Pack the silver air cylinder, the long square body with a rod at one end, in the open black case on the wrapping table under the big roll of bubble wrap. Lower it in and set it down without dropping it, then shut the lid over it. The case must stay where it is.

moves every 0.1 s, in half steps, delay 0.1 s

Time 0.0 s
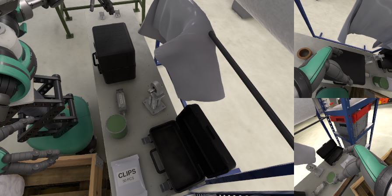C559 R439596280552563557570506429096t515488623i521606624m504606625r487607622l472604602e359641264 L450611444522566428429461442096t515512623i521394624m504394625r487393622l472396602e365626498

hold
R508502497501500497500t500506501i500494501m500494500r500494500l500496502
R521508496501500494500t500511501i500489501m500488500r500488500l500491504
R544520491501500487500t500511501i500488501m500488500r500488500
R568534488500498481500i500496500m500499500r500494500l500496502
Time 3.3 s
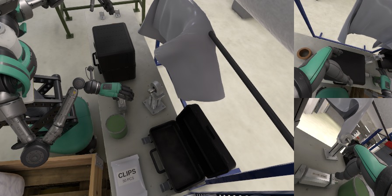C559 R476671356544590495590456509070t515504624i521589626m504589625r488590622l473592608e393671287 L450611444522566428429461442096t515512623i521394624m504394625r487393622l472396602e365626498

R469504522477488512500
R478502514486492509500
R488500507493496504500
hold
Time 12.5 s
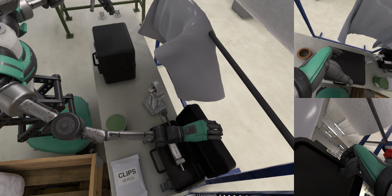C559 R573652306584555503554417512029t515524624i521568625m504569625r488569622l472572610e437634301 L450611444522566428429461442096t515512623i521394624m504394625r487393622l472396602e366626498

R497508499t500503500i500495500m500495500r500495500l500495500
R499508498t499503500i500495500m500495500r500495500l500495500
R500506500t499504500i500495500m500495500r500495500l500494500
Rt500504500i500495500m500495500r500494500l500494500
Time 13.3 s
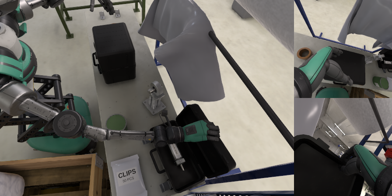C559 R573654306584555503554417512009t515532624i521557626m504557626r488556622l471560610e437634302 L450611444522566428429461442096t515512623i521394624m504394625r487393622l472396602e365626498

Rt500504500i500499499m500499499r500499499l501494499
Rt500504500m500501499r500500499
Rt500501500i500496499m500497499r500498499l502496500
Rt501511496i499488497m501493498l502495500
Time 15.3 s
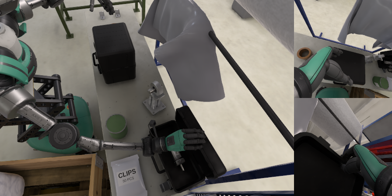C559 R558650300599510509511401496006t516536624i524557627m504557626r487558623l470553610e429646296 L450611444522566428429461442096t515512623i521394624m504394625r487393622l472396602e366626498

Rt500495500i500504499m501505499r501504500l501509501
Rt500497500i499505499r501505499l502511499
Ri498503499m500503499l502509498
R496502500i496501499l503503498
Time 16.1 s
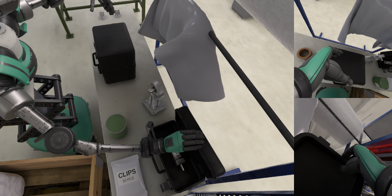C559 R555652299598516514517401496017t515532625i520564625m504564626r487563621l472566607e425645289 L450611444522566428429461442096t515512623i521394624m504394625r487393622l472396602e366626498

R462496484498484515500l503504501
R458498482496482519500t500498500i500499500m500499499r500501501l504503500
R456502478493482523500i501500500l501500501
R452508476492482524500t500496500i501504501m500504501r500504500l499500501
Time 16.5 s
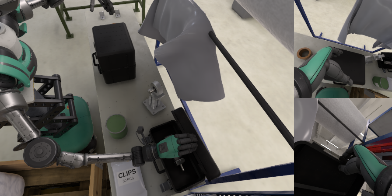C559 R546653296592530525531405502017t515531625i520562625m504563624r487564622l475569608e416636276 L450611444522566428429461442096t515512623i521394624m504394625r487393622l472396602e365626498

R451510474488482522500i501504501m500504501r500504500l498500501
R452512476487482517500t500495500i501505501m500505501r500506500l498502500
R456514478487484513500i501504500m500504500l499503500
R459518481489488509500r500502500
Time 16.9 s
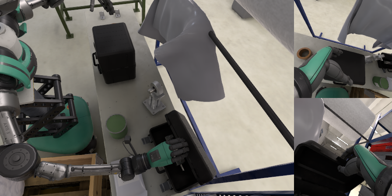C559 R536656291584543532541410513026t515526625i521567626m504568626r487570622l473570609e410628270 L450611444522566428429461442096t515512623i521394624m504394625r487393622l472396602e366626498

R464516485493494507500r500499500
R473512487t500496500i500503500m500503500r500502500l500503500
R481502488502500496500t500491500i500508500m500509500r500508500l500508500
R490498492503500493500t501496500i500504500m500504500r500503500l500504500
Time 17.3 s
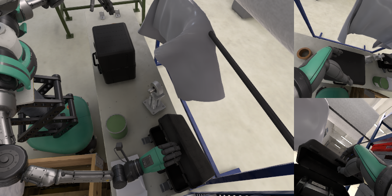C559 R529659288582547534543412518037t514521625i521573626m504573625r487574622l473575609e406621267 L450611444522566428429461442096t515512623i521394624m504394625r487393622l472396602e366626498

R494500494t501493500i500506500m500506500r500506500l500506500
R493508497500500500500t500498499i500502500m500502500r500502500l500502500
R494516499499500506500t500492499i500507500m500507500r500507500l500507500
R494526499496500509500t500487499i500511500m500511500r500511500l500508500
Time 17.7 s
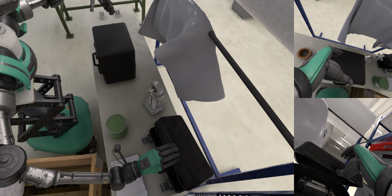C559 R528661287582547534544412518050t515513624i521578626m504579625r487579622l473581609e406621267 L450611444522566428429461442096t515512623i521394624m504394625r487393622l472396602e366626498

R493534497495500510500t500481499i500516500m500515500r500515500l500511499
R493540497496500512500t500480499i500515500m500514500r500514499l500510497
R496542498496500509500t501485499l500508497
R496540498495500508500r500504500l500505498
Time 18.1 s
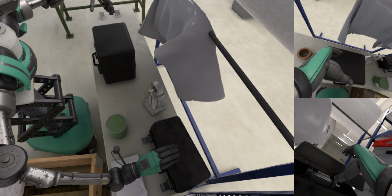C559 R526668286578554532550416520090t515490623i521596626m504595626r487595622l473593608e406622267 L450611444522566428429461442096t515512623i521394624m504394625r487393622l472396602e366626498

R494536499497500507500t500501500
R492524498t500505501
R487510494t500507501
R476490492498500504500t500507501
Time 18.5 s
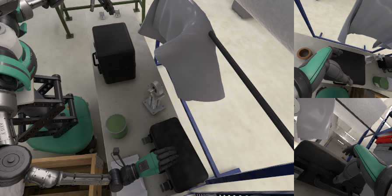C559 R525675286576557531553418522093t516489623i521598626m504597626r487598622l472598606e407624267 L450611444522566428429461442096t515512623i521394624m504394625r487393622l472396602e366626498

R463470486495500510500t499506501
R462448484493500519500
R470428490491500527500
R480418494487500532500
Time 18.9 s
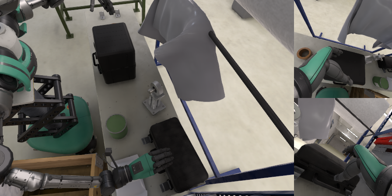C559 R517665282568568528563426526087t515496624i521598626m504597626r487598622l472598606e400607264 L450611444522566428429461442096t515512623i521394624m504394625r487393622l472396602e366626498

R481416493485500533500
R484428494488500529500e489408524
R489448498492500521500
R494470499496500512500
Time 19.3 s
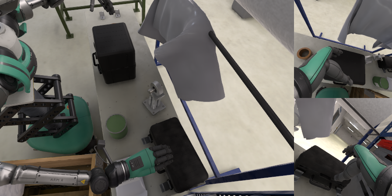C559 R513651281552583521577444531086t515496624i521598626m504597626r487598622l472598606e396588268 L450611444522566428429461442096t515512623i521394624m504394625r487393622l472396602e365626498

R500488500
hold
hold
hold
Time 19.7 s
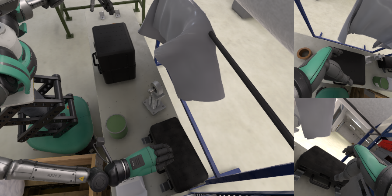C559 R513650281550584520578446532086t515496624i521598626m504597626r487598622l472598606e397585270 L450611444522566428429461442096t515512623i521394624m504394625r487393622l472396602e365626498

hold
hold
hold
hold
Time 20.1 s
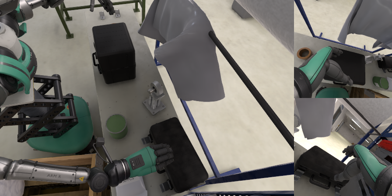C559 R513650281551584520578445532086t515496624i521598626m504597626r487598622l472598606e397586270 L450611444522566428429461442096t515512623i521394624m504394625r487393622l472396602e365626498

hold
hold
hold
hold
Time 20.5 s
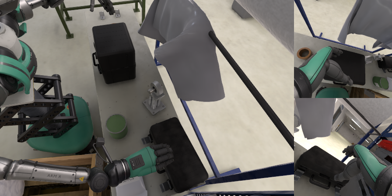C559 R513650281551584520578445532086t515496624i521598626m504597626r487598622l472598606e397586270 L450611444522566428429461442096t515512623i521394624m504394625r487393622l472396602e365626498

done
